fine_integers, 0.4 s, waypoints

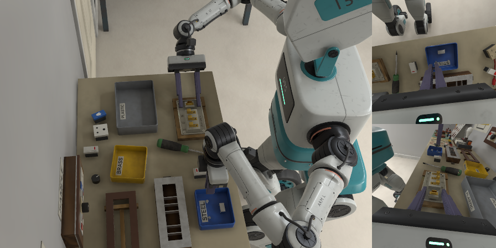R 408 -113 29, -9 85 -51, 99 11 0, 50. L 363 243 84, 0 -1 -100, -10 100 -1, 8. Base. Camera 510 872 1243, -6 -59 -80, -100 2 5
40795,-11278,2909,-14899,-16643,-8484,4983,36290,24312,8418,1504,-31377,121,782,0,0,0

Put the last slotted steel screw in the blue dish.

40773,-11282,2110,-15002,-16806,-8314,4983,35968,27720,3618,1480,-31398,-6,531,-58,0,-1
